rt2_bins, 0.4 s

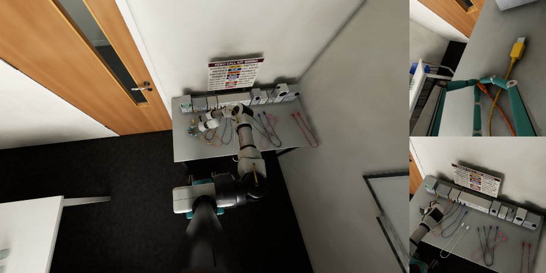R 559 70 15, 12 75 -65, -10 -64 -76, 8, tips 0 -7 198, 12 5 199, -10 4 199. Base. Camera 34 -14 1204, 36 -4 -93, -13 -99 0

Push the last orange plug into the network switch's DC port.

0 130 142 129 128 128 128 255 128 131 127 123 126 126 131 127 126 128 128 128
